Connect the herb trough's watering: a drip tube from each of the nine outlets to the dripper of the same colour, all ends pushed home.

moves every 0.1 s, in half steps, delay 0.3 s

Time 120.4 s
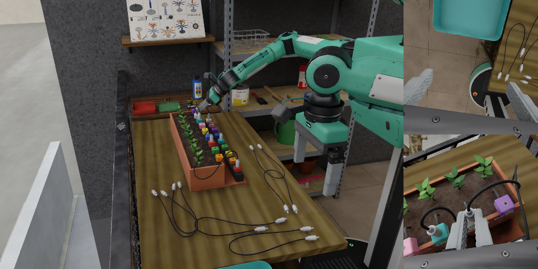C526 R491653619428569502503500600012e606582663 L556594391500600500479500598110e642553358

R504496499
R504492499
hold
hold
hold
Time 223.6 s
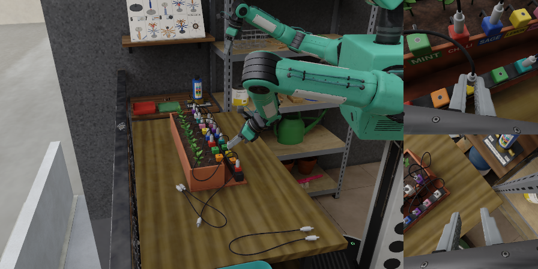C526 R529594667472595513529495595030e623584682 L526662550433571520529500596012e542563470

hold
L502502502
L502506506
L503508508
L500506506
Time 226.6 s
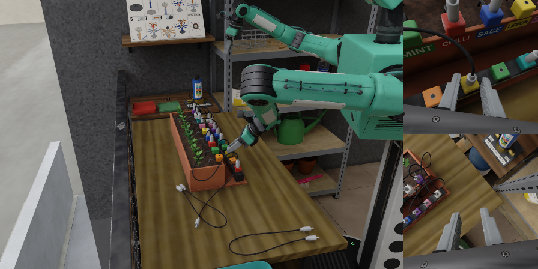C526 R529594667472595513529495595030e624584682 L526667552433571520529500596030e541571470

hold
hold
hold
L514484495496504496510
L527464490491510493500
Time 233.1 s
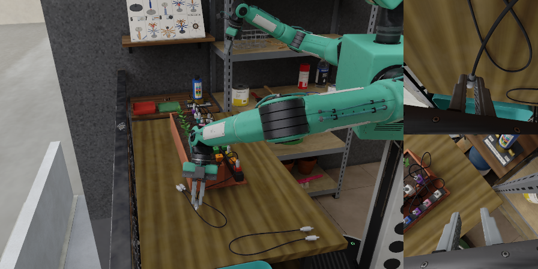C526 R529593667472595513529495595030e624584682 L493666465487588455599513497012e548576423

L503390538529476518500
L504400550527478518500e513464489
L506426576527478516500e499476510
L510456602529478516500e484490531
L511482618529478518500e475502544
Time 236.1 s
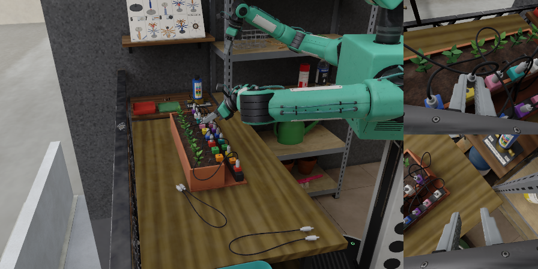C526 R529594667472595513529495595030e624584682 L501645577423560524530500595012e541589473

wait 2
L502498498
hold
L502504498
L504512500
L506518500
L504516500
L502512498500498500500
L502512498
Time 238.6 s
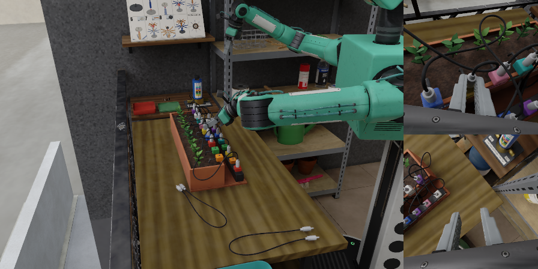C526 R529594667472595513529495595030e623584682 L501652577423560523529500596012e542593474

hold
hold
L502502498
hold
hold
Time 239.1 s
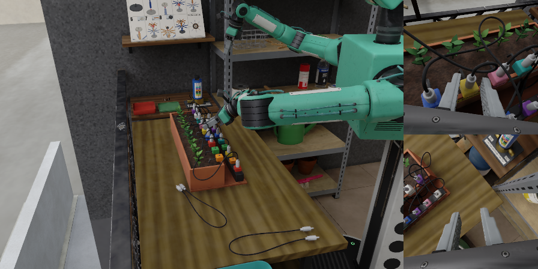C526 R529593667472595513529495595030e624584682 L501652577423559523529500596030e542593474

hold
L512488495508492495494
L523476490515484489500
L531456486521476484500
L533440481523472484500e497488488
L524426478523472484500
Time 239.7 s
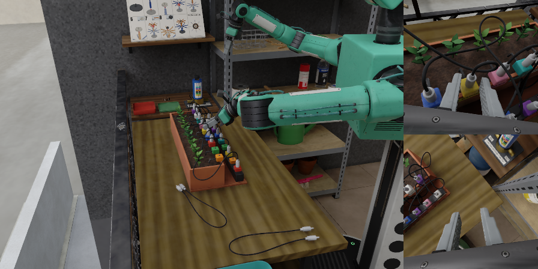C526 R529594667472595513529495595030e623584682 L502651577423560523527498596024e542593474

L510422475523472484500
L495428464523472482500
L488442453523472482500e497488462
L481460435523472484500
L478478425523472484500
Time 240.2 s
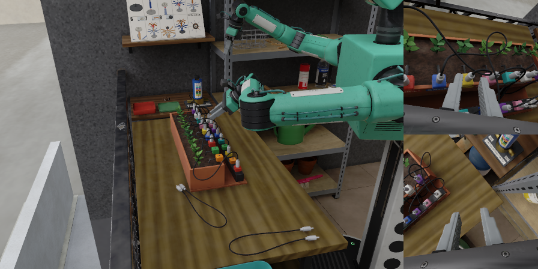C526 R529594667472595513529495595030e623584682 L508636572428567518502476597024e541591469

L476494420525472482500
L476498420525472482500e509522429
L476500420523472484500e511518431
L476498420523472484500e513516435
L478500419523472484500
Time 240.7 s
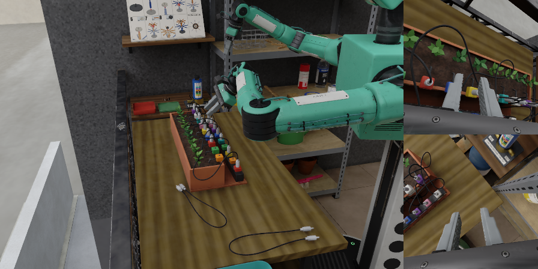C526 R529594667472595513529495595030e623584682 L503627556435574515473459587024e541592454

L478500419523472482500
L478500421523472482500
L476500422523472484500e522516442
L476500422523472484500e524514442
L476500422523472482500e524512446
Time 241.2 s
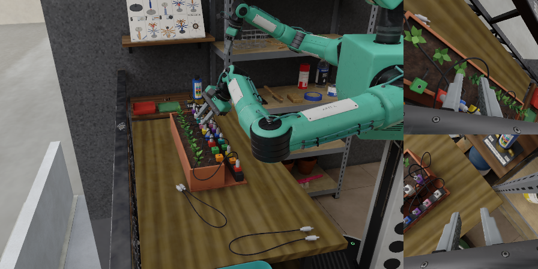C526 R529594667472595513529495595030e624584682 L496628536443581516446448567024e545597435

L476500422523474482500e526510446
L478500421523474484500
L478500421523472484500
L478506421523472482500
L478520427523472482500
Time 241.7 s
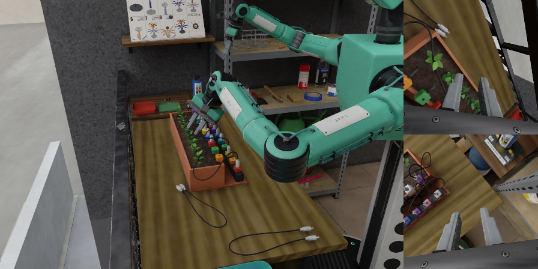C526 R529594667472595513529495595030e624584682 L489628516452585520424448539024e552601420

L481536439523472484500
L489556459523472484500
L494570478523472484500e521536488
L499580488523472482500
L502580494523472484500
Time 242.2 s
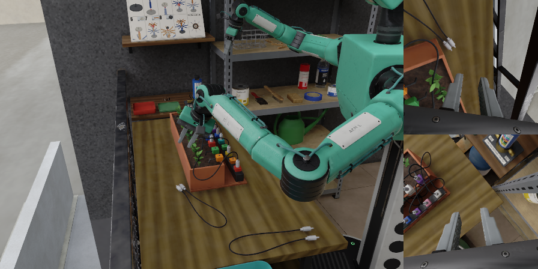C526 R529594667472595513529495595030e624584682 L483633497459587527411456508024e560606408

L502582496523472484500
L502580498523472484500
L502578498525472482500
L502574498525472484500e518540505
L502564498523472484500
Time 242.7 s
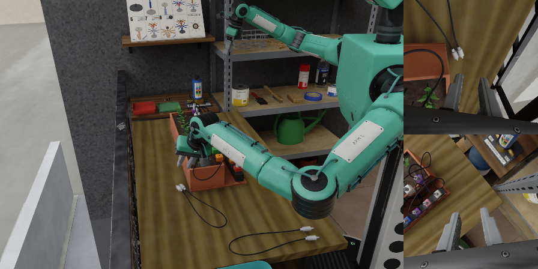C526 R529594667473595513529495595030e624584682 L482653494465586536407472476024e566617406

L502548498521474484500
L502532498517480489500
L502520500512488493500
L502506500506494496500
hold
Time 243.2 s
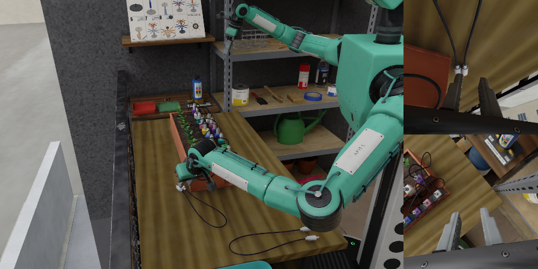C526 R529594667472595513529495595030e624584682 L482671493468583545414494450024e571627407

hold
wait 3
L502500500
hold
hold
hold
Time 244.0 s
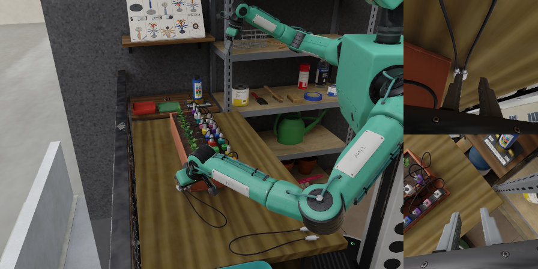C526 R529594667472595513529495595030e624584682 L482674494468582547417500444024e572629407

L508520503500500502493
L511542507500502502500
L511548507
L504538502
L502526498
L502514498
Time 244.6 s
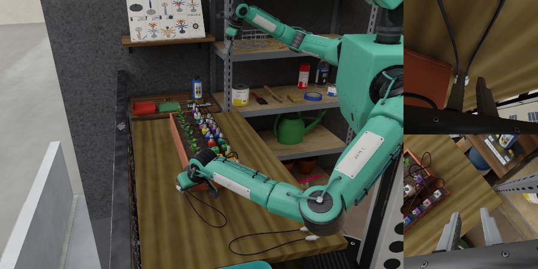C526 R529594667472595513529495595030e624584682 L483678495468582548417499445017e573631408

hold
L502500500
hold
hold
L502498498500500500483
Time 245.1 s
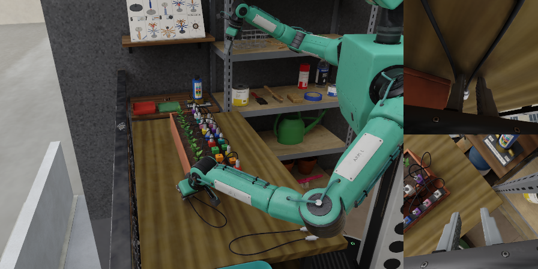C526 R529594667472595513529495595030e624584682 L483685495468582548416499445017e574634410

hold
hold
hold
hold
hold
L499494490502500500500
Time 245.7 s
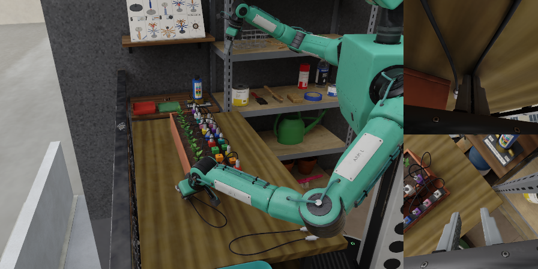C526 R529594667472595513529495595030e624584682 L483685495468582548416499445002e574634410

L496490476e499488490
L493488456
L487488439
L484492425
L482498421
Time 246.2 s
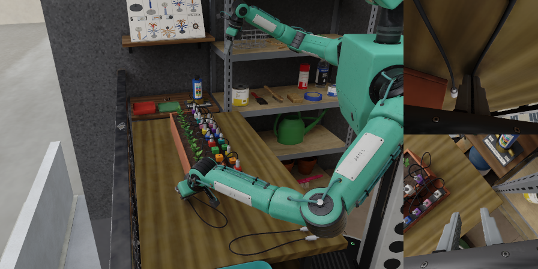C526 R529594667472595513529495595030e624584682 L483684492468582548416500445002e574633409

L485504431
L490508447500498500500
L493506466
L497502484
L500500494
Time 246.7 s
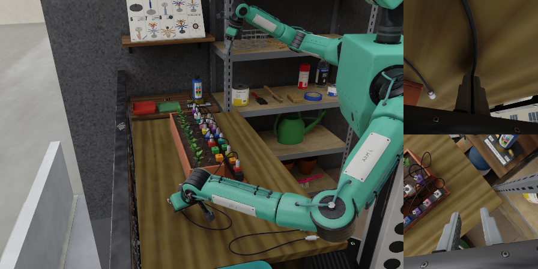C526 R529594667472595513529495595030e624584682 L478684474468582548416500445002e577630402

hold
hold
L502498498500500500534
hold
hold
hold
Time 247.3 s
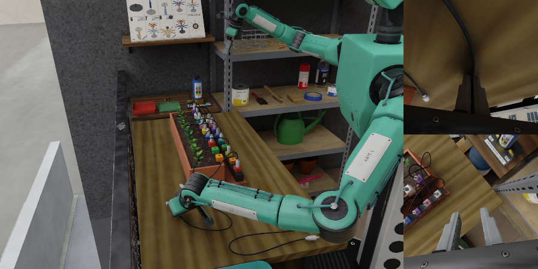C526 R529594667472595513529495595030e624584682 L477685471468582548417500445002e578630401

hold
hold
L498480502502498502504
L493460509506496504500
L478442526511492509500e486490505
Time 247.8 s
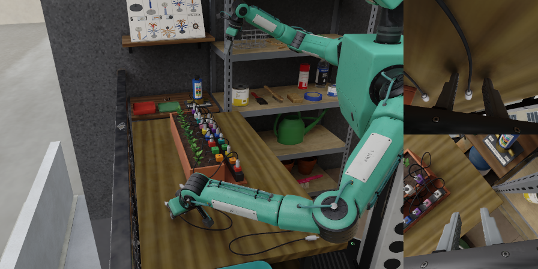C526 R529594667472595513529495595030e624584682 L477685471468582548417500445036e578630401

L463440541515490511500e477494518
L455462548515490511500
L459492543511490509500
L476512528506494506500
L491514511504496504500
